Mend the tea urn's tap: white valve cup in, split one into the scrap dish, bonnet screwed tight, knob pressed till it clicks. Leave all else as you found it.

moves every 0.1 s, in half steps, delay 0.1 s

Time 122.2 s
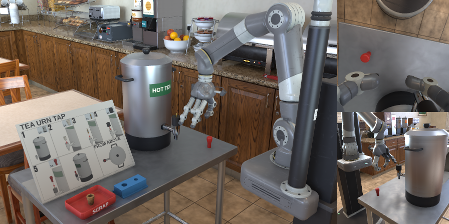C520 R543647626498600496442495419040t500467658i530625656m500531660r470625657e598530564

R534574559500488502500
R525572555502492500500
R512562539502496500500
R505548519
R503526506
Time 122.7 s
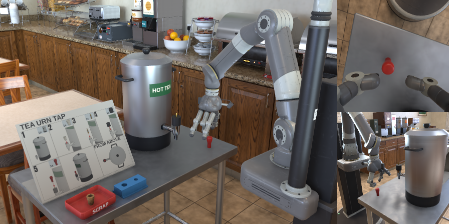C520 R550667639498600494449494414040t500467658i530625656m500531660r470625657e595536580

hold
R500500500
hold
hold
R498514500
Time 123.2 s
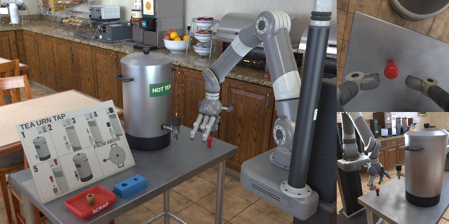C520 R550669640497600495449495414040t500467658i530625656m500531660r470625657e594536580

R498532500
R498546502
R500550500t500502500m500499500
R502544500t500505500m500495500
R500534500
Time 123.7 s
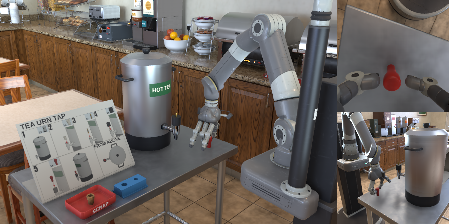C520 R550680640498600495449495414037t500469658i530625656m500529660r470625657e592541587

R500518500t500504500m500495500
Rt500503500m500495500
R500500500m500495500
Rt500503500m500495500
Rt500503500m500495500
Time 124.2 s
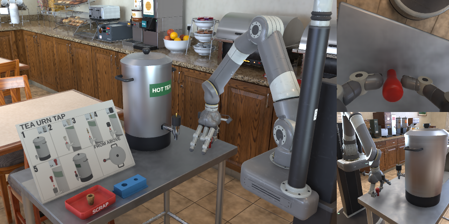C520 R550683640498600495449495414025t500473658i530625656m500522660r470625657e591542588

Rt500504500m500495500
Rt500504500m500495500
Rt500504499m500495500
Rt500501499m500500501
Rt500503498i500498502m500495497r500498502
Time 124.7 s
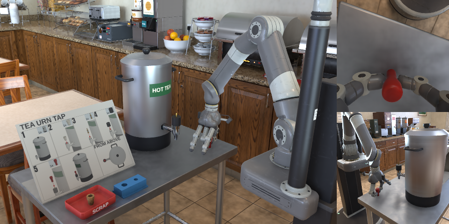C520 R550683640497600495449495414016t500477658i530625656m500517661r470625657e591542588

Rt500507496i500493506m500487492r500493506
Rt500512494i500493506m500480488r500493506
R500498500i500492506r500492506
R500482500t500512495i500492506m500481490r500492506
R498458498i500492506r500492506
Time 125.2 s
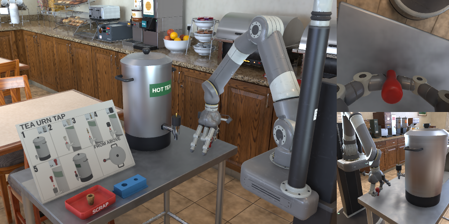C520 R550681640497600495449495414012t500479657i530616664m500514658r470615664e592541587

R493432485i500492505r500492505
R487414470500502500500i500492505r500492505
R479408459500504500500i500492505r500492505
R474408452498504500500i500492505r500492505
R468408453498504498500i500492505r500492505
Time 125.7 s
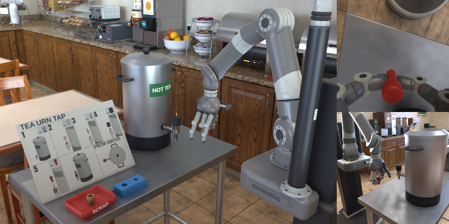C520 R546658632497600496447495415012t500479657i530604672m500514659r470603672e596532570

R464408455498506498500
R457408460498506498500
R452408467498506500500
R443412475498508500500
R434416480498508498500
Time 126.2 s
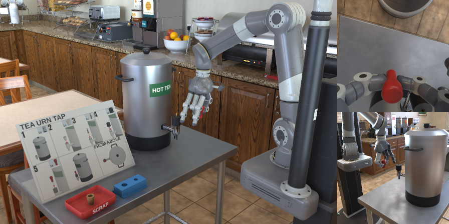C520 R534633622496600496442495419012t500479657i530598675m500514659r470598676e599528557

R421432489498508498500
R410452494498508500500
R415486498498508500500
R429518499500508500500
R457534499500506500500
